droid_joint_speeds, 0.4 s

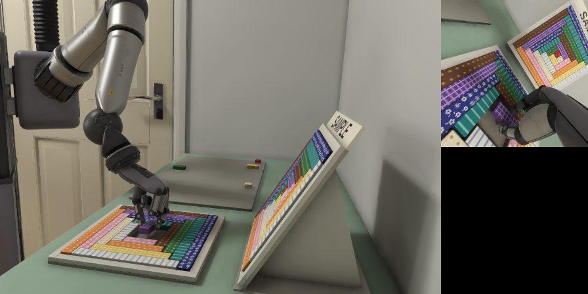R joints 142 37 -73 117 -60 42 38, 190 -565 33, -8 -9 -99, 77 -64 0, 8, tips 13 25 105, 13 53 105, 6 38 52, -9 36 47. Torso joints 720. Base. Camera 18 -1165 302, 46 87 -19, 89 -46 3

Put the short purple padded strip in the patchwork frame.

[0.10, 0.21, -0.05, -0.16, -0.29, 0.08, 0.25, 1.00, -0.001, -0.003, 0.000, 0.000, 0.003, 0.001, 0.000, 0.000, 0.000, 0.000, 0.000, 0.000, 0.000, 0.000, 0.000, 0.000]
